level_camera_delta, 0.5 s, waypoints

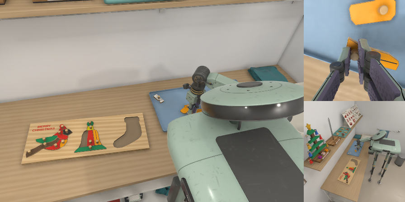R 265 908 823, 0 100 0, 79 0 62, 11. Base. Camera 976, 4 72 70, 100 -6 0

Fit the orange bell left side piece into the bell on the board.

R333491439500455501497
